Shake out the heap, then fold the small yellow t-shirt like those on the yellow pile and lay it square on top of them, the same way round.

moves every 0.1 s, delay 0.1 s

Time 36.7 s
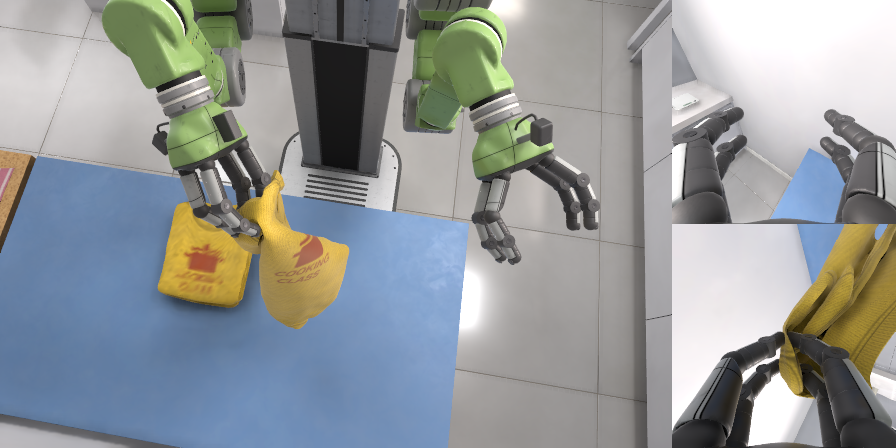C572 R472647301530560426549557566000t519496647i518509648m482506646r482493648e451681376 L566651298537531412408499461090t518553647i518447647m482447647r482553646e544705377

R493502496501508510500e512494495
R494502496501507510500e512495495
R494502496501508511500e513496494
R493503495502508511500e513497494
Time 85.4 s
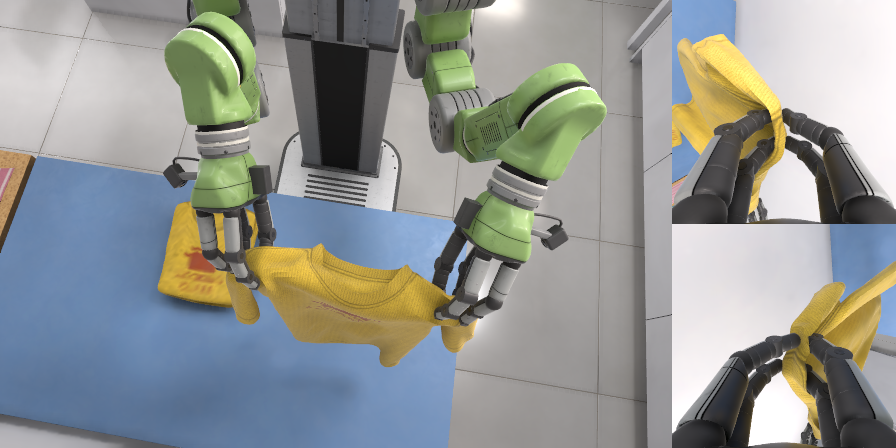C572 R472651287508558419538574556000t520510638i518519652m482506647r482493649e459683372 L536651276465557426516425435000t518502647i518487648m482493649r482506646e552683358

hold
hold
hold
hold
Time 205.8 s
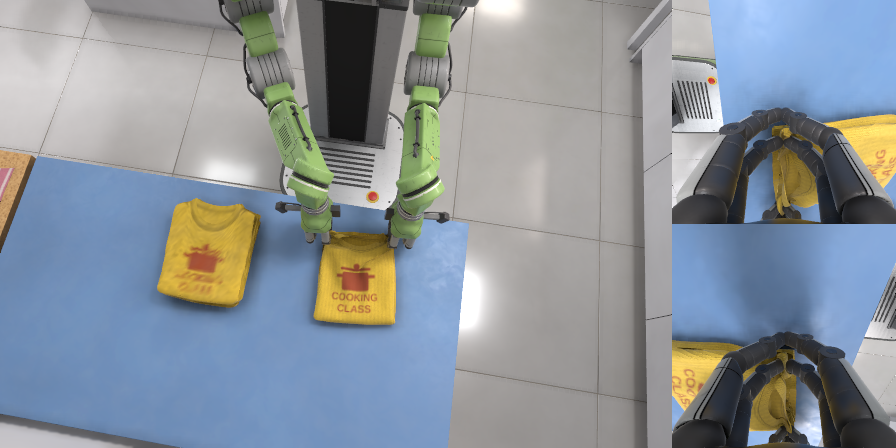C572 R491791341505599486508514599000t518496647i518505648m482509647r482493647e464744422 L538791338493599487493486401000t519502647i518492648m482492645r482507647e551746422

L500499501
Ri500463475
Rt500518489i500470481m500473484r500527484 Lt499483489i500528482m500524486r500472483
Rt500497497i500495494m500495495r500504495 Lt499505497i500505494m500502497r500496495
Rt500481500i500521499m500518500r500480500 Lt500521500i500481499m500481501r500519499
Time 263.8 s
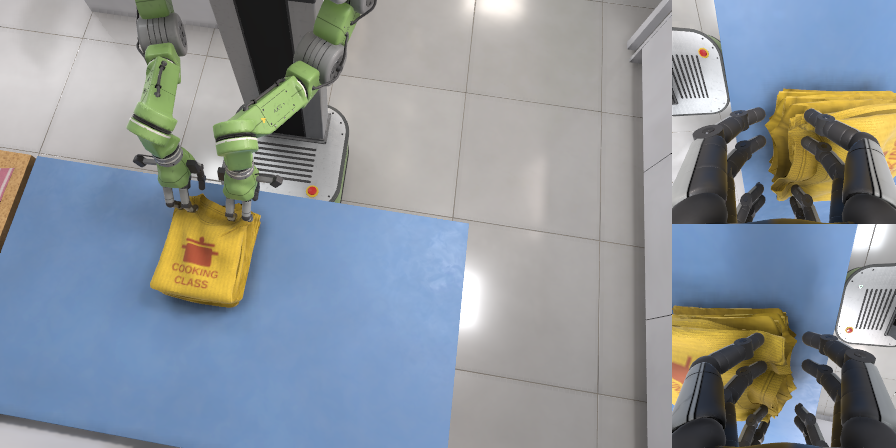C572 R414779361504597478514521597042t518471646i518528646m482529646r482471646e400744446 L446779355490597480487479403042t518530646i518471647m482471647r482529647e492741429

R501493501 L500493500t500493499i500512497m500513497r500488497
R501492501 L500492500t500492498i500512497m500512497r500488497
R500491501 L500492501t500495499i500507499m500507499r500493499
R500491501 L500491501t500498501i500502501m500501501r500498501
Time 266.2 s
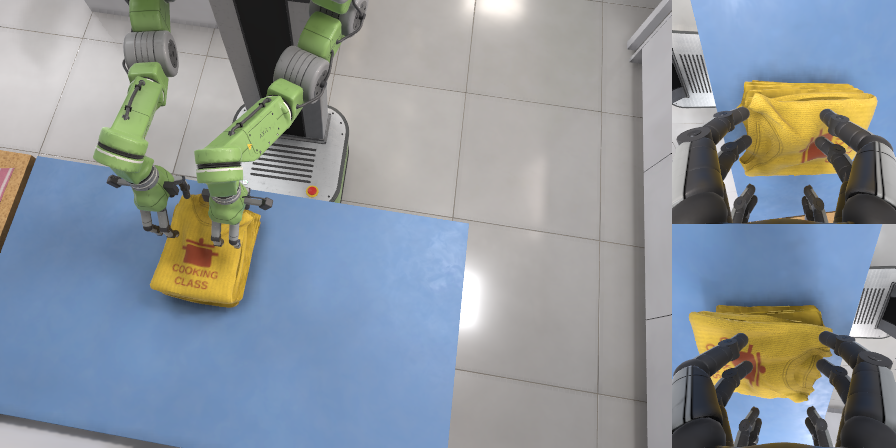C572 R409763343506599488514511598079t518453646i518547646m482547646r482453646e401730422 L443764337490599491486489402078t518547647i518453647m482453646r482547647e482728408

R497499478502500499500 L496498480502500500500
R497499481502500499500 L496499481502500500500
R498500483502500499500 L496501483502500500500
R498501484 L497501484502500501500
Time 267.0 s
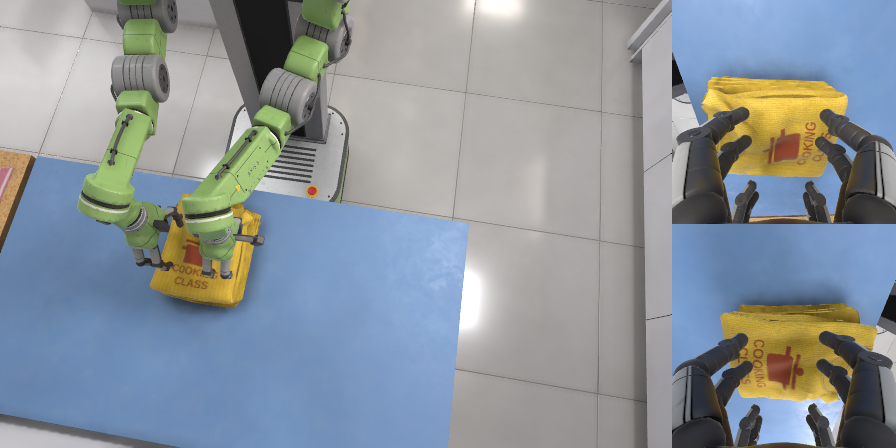C572 R407765326509600496514503599079t518453646i518547646m482547646r482453646e400723403 L439765321490600499485497401078t518547647i518453647m482453646r482547647e476721390

R499502484501500499500 L497502484501500501500
R499504490501500499500 L499504490
R499507496 L500507496
R500507498 L500508499
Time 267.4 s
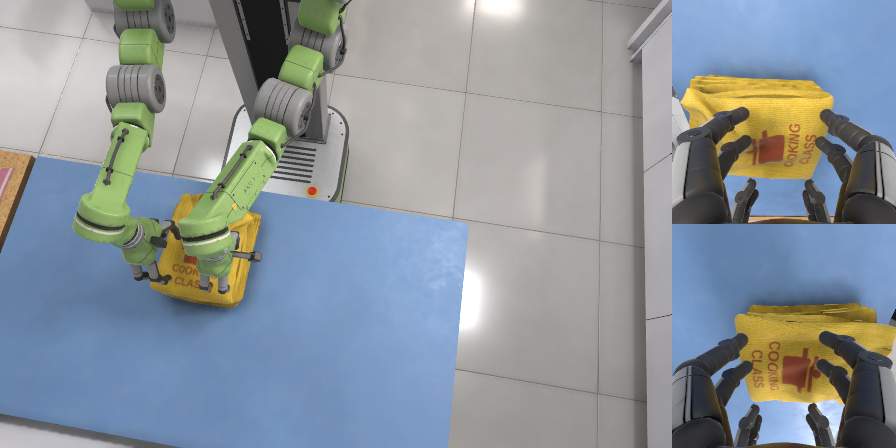C572 R406767321510599498514500599079t518453646i518547646m482547646r482453646e400722398 L438767315489599500485499401078t518547647i518453647m482453646r482547647e475720386

R500507499 L500507499
R500507500 L500507499500500500500
R500507500 L500507500
R501507500 L500507501
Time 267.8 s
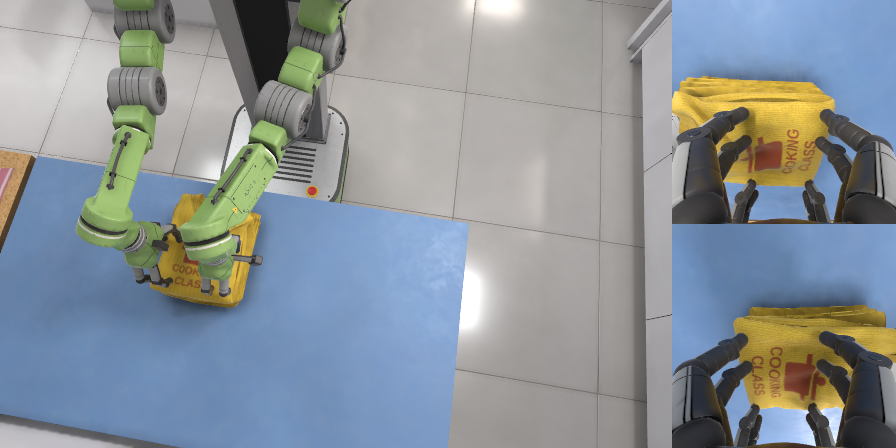C572 R406771320510599498514501599079t518453646i518547646m482547646r482453646e400724398 L438771315490599500485499401078t518547647i518453647m482453646r482547647e475721385

R501507501 L500506501
R500506502 L501506501
R500506502 L501506501
R500506502 L500506502
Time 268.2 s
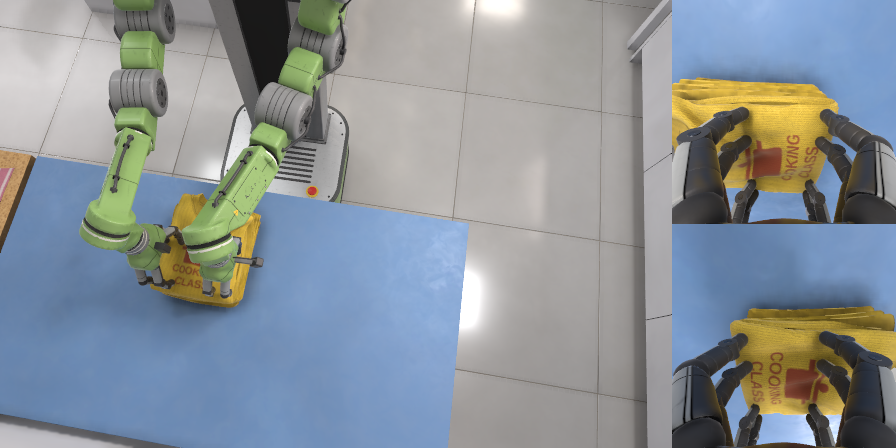C572 R406774320510599497514501599079t518453646i518547646m482547646r482453646e399725398 L438774315490599500485499401078t518548647i518453647m482453646r482547647e475723385

R500506501 L500506501
L500504501
hold
hold
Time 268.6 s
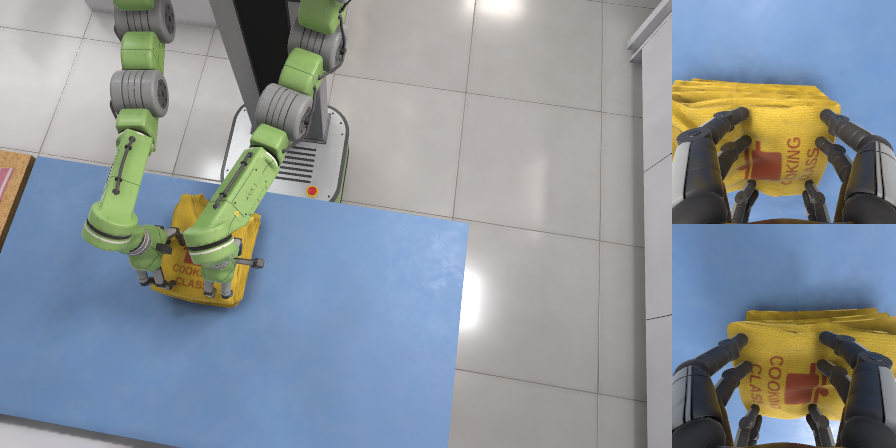C572 R406775320510599497514501599079t518453646i518547646m482547646r482453646e399726398 L438775315489599500485498401078t518548647i518453647m482453646r482547647e475724385

hold
R501501501 L501501501i500499500
hold
R500501501 L500501501
L500501501
hold
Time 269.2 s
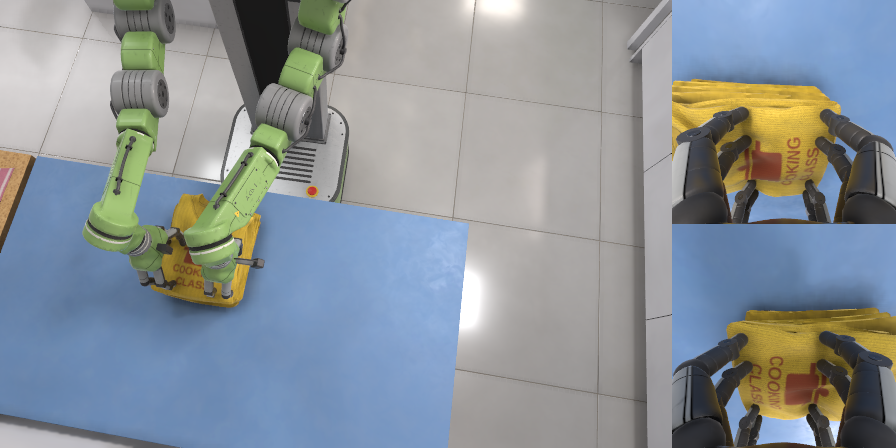C572 R406776320510599497514501599079t518453646i518547646m482547646r482453646e399727398 L438776315489599500485499401079t518548647i518453647m482453646r482547647e475724385

L500501501
R501501501 Lm500499501
L500501501
Rt500500501i500501501
R500500501 Li500499499
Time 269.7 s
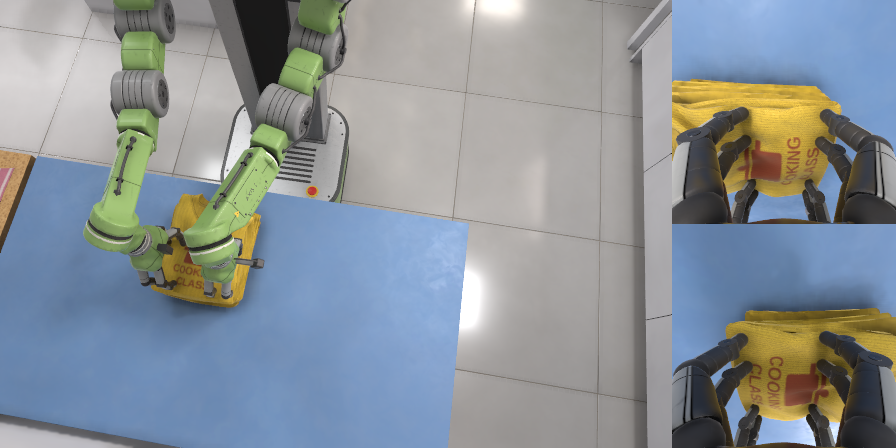C572 R406776320510599497514501599080t518453647i518548647m482547646r482453646e400727398 L438776315489599500485498401079t518548647i518453647m482452647r482547647e475724385

R500501501i500500501 L500502501
hold
Li500499500m500499500
hold
Ri500500499
Li500500501
L501500502m500500499
R500496501 L501497502r500501499
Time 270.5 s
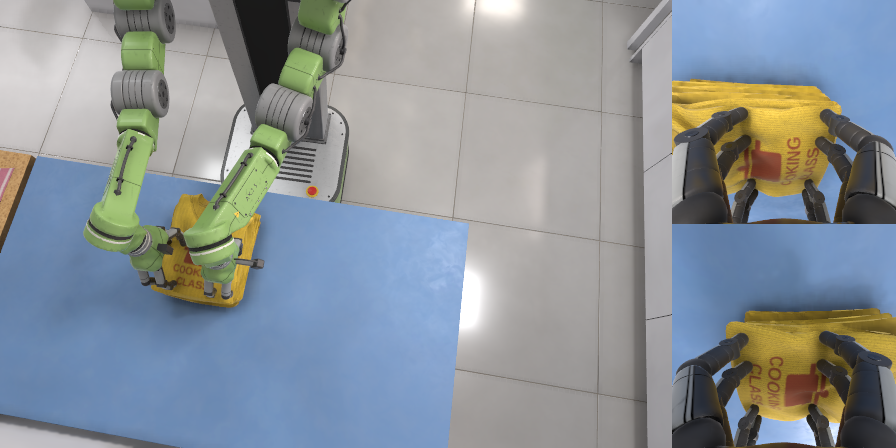C572 R406777320510599497514501599079t518453647i518548646m482547646r482453646e400727398 L438776315489599500485499401079t518548647i518452647m482453647r482547647e475724385

R500492501t500499499 L500494501
R500490501499500500500 L500491501r500501500
R501490501 L500489501500499500500m500499500
R501489501 L500489502r500500501
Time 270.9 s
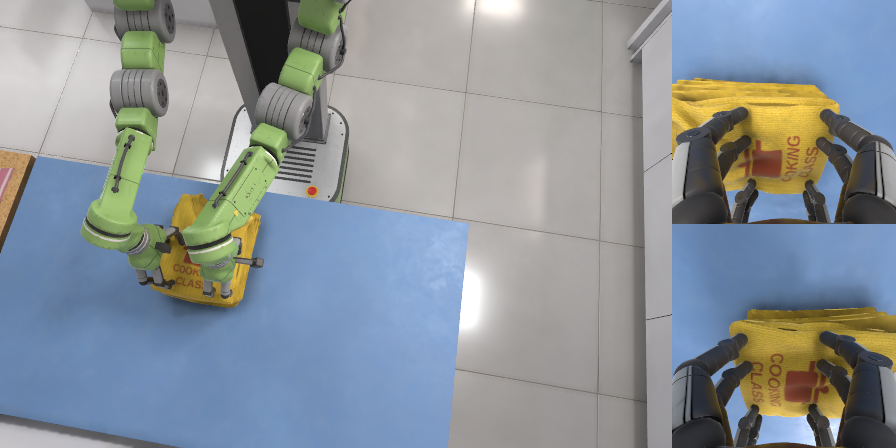C572 R406773320510599496514502599080t518452646i518548646m482547646r482453646e400726399 L438773315489599500486499401080t518548647i518452647m482453646r482548646e475722385

R500489502t500501500 L501489502r500499500
R497488503499500500500 L504489502499500500500m500500501
R494488505498500500500 L508487502497500501500
R492487505497500499500 L509487503497500502500m500501500
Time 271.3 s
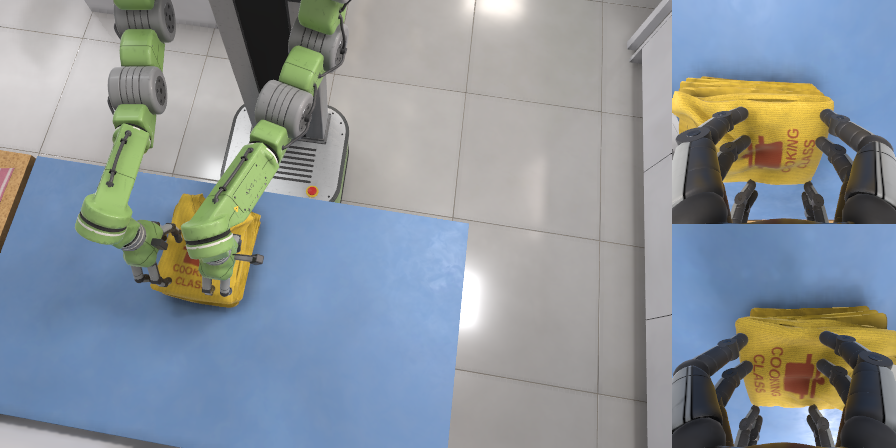C572 R405768321510599495514504599079t518453646i518548646m482547646r482453646e399724400 L440768315489599498486496401080t518548647i518452647m482452647r482547647e476721387

R492486506497500499500 L509486503497500502500
R492486506497500499500 L510486503498500501500
R492487505497500499500 L510487503498500501500
R492487505497500499500 L509487503497500502500
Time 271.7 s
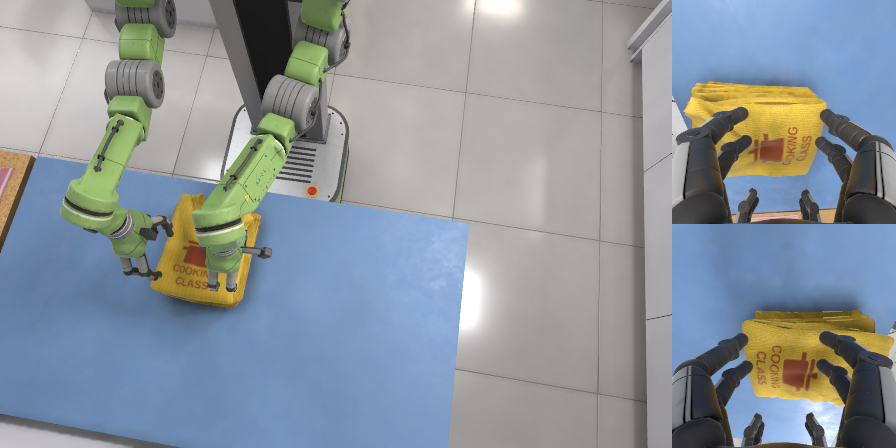C572 R401762323512599490514509599079t518453646i518548646m482547646r482453646e397724403 L444762316486599494486492401080t518548647i518452647m482453646r482547646e479721389

R493488505498500500500 L508488502
R496492504499500500500 L505492502
L502497502500500500500
L501500501
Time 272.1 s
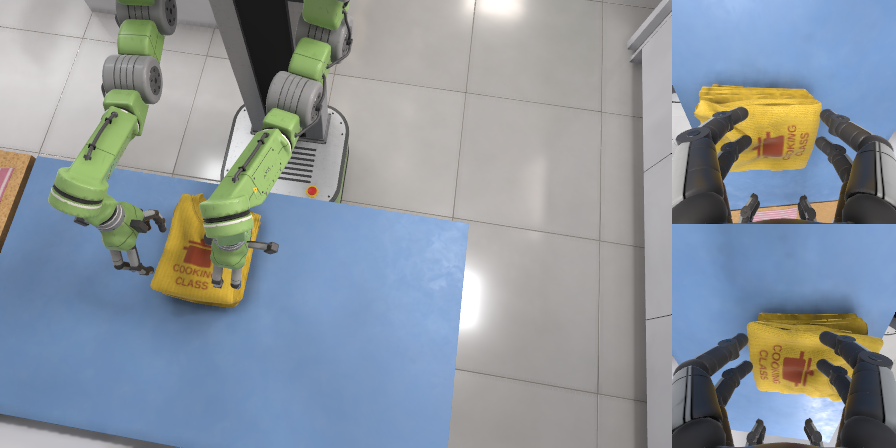C572 R399759324512598488515511598079t518453646i518548646m482547646r482453646e396723405 L446759316485599492486490401080t518548647i518452647m482453646r482547646e480721391

hold
R500498502499500500500t500497500i500502500m500503500r500497500 L502498501499500500500t500503500i500497500m500496500r500503500
R496493506497500501500t500492500i500508500m500508500r500491500 L508493504497501500500t500509500i500492500m500491500r500509500
R491488511496500502500t500487500i500513500m500513500r500486500 L516488507495501499500t500514500i500487500m500486500r500514500
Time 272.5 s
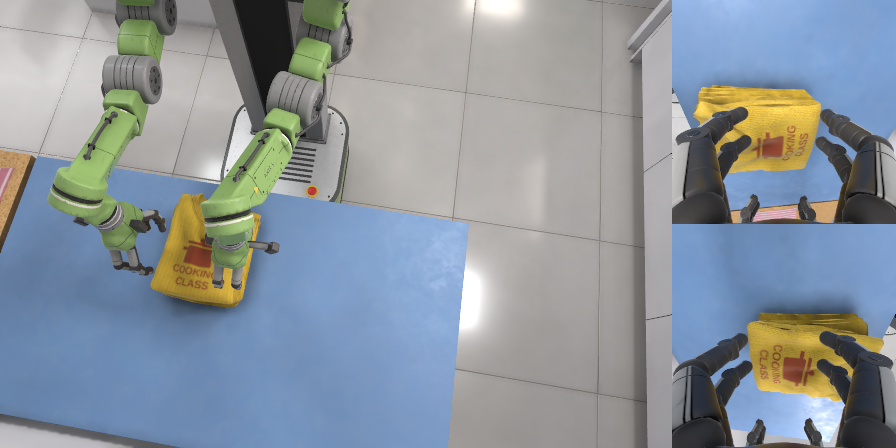C572 R398758325512598486514513598084t518450646i518550646m482550647r482450646e396724406 L447758316485598490486488402085t518551647i518449647m482450647r482550647e481721392

R489486513495501503500t500483500i500517500m500517500r500483500 L519486509494500499500t500517500i500483500m500483500r500517500
R489485513495501503500t500482500i500518500m500518500r500482500 L520485509494500499500t500517500i500482500m500482500r500518500
R488486513495501502500t500489501i500514500m500514500r500486500 L520486508494500499500i500486499m500486500r500514500
R488486512495501502500t500495501i500508500 L519486507495501499500t500506500
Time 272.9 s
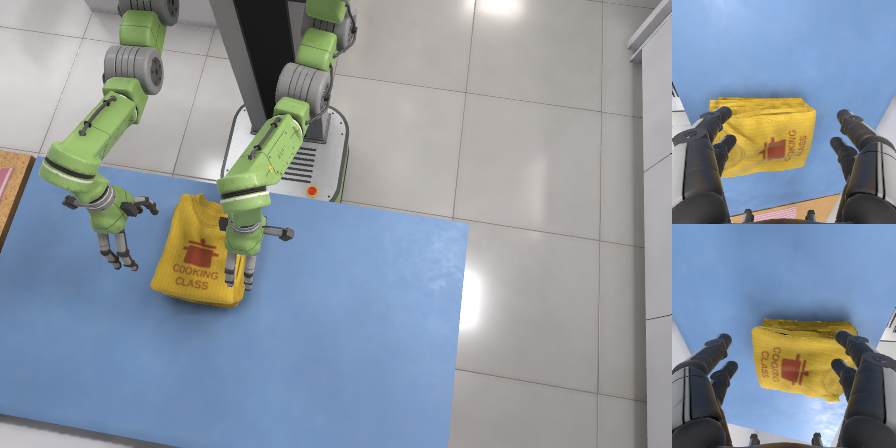C572 R393752330508597478515521597126t518429647i518571647m482571647r482429646e395725413 L456752320486597481486479403126t518572647i518428647m482428647r482572647e485724399

R489486512495500503500t500496500m500503500 L519486508495501499500t500503500
R489487512495500503500 L519487508495500499500
R489488512496501502500t500498499 L518489508495500499500
R490489511497501501500 L517490507496500499500
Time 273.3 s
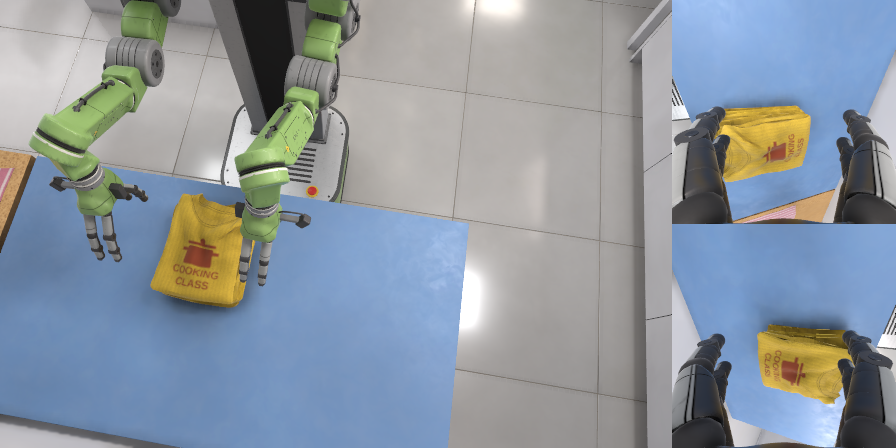C572 R388746335504595470515529595126t518425647i518574647m482574647r482426647e395726419 L464746322487595473485471406126t518575647i518426646m482426647r482574647e489725404

R490490510497500501500t500501500 L516490507497500499500t500499500
R490491510497500502500 L516490506497500499500
R491492511497500502500 L516491506496499500500
R491491511496500502500 L515491507496499500500
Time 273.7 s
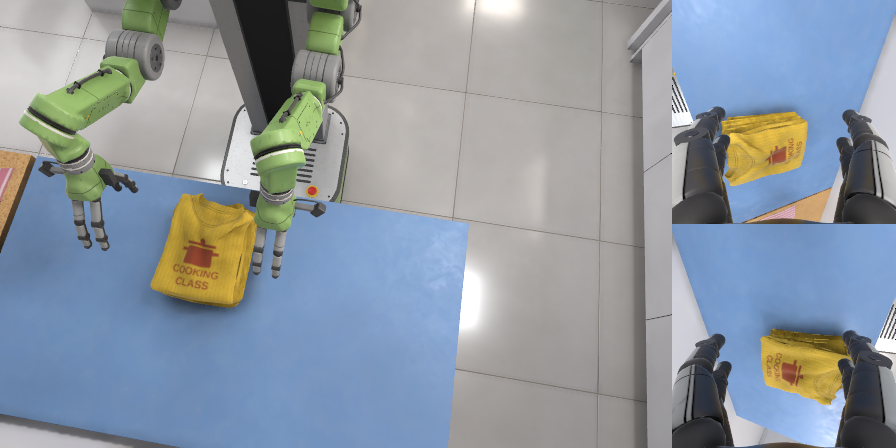C572 R384742339502594466514534593126t518426646i518574647m482574647r482426647e394727423 L471742324487594467485466407126t518574647i518426646m482426647r482574647e491726408

R490490511496501501500 L516491508497500499500
R490490511497501501500 L516491508497500499500
R490491511497500502500 L516490507496500500500
R491492510497500502500 L514491506497500500500
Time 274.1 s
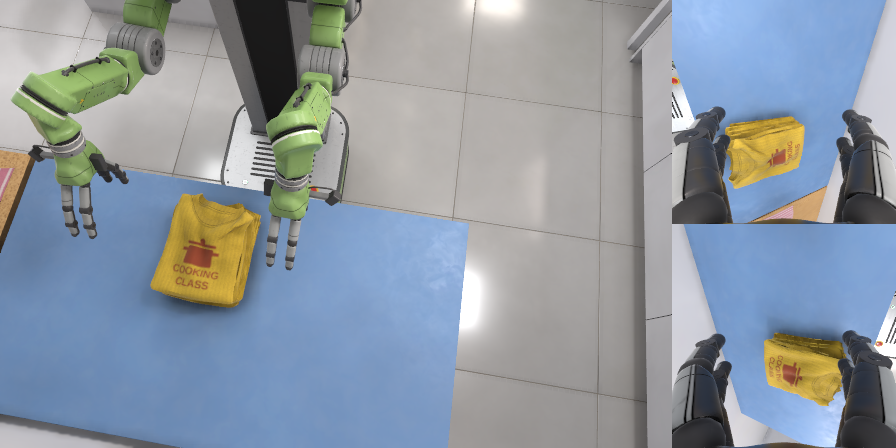C572 R379738343499592460514540591126t518426647i518574647m482574647r482426647e393728427 L478738327488592462485460409126t518574647i518426646m482426647r482574647e494727412

R495495506 L509495504498499499500
hold
L500500500500500500500
R500499500
